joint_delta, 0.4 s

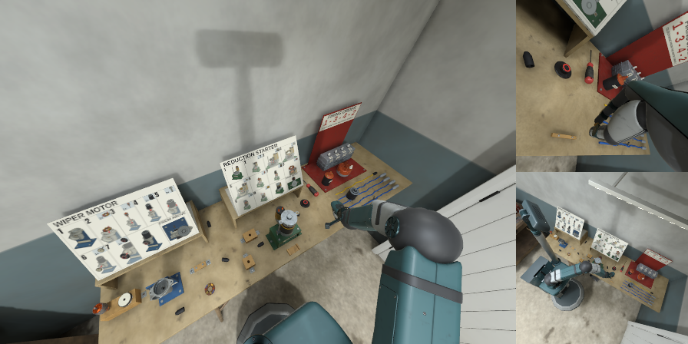R joints -42 57 99 -16 -25, 515 405 142, 24 -12 -96, 48 88 1, 0, tips 15 37 125, 16 58 126, 6 44 64. Torso joints 834. Base. Head 62 50. Camera -24 241 961, 30 57 -77, 88 -47 0

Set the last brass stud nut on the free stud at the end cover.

R478375572555503501t501508498i501492498m500500500 B500500500
